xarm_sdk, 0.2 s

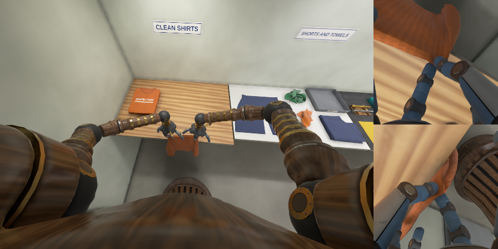R 551 -37 886, -1 4 -100, -97 23 2, 1, tips 0 -8 179, 115 0 177, -4 13 181, -116 0 177. L 552 189 887, -1 -4 -100, -97 23 0, 0, tips 0 8 182, 116 0 177, 2 -10 184, -116 0 177. Base. Head 5 60. Camera 105 7 1873, 49 4 -87, 9 -100 0
right.set_servo_cartesian([551.5, -37.3, 886.5, 178.7, 1.9, -103.3])
right.set_gripper_position(5)
right.move_thumb(0.0, -7.9, 179.2)
right.move_index(115.4, 0.0, 177.3)
right.move_middle(-3.8, 12.9, 180.8)
right.move_ring(-115.7, 0.0, 177.1)
left.set_servo_cartesian([551.9, 189.5, 886.7, 179.8, -2.2, -103.1])
left.set_gripper_position(0)
left.move_thumb(0.0, 8.3, 181.6)
left.move_index(115.7, 0.0, 177.2)
left.move_middle(1.8, -10.1, 183.5)
left.move_ring(-115.6, 0.0, 176.6)
base.move(0.0, 0.0, 0.0)
head.move(4.9, 60.0)

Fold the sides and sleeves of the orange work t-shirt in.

right.set_servo_cartesian([568.5, -37.8, 887.1, 178.1, 1.9, -103.4])
right.set_gripper_position(0)
right.move_thumb(0.0, 17.0, 161.9)
right.move_index(115.3, 0.0, 177.3)
right.move_middle(0.0, -26.7, 151.9)
right.move_ring(-115.6, 0.0, 177.2)
left.set_servo_cartesian([569.2, 189.5, 887.2, 179.1, -2.1, -103.1])
left.move_thumb(0.0, -22.4, 161.0)
left.move_index(115.4, 0.0, 177.4)
left.move_middle(-0.3, 34.7, 151.5)
left.move_ring(-115.2, 0.0, 176.7)
base.move(0.1, 0.0, 0.0)
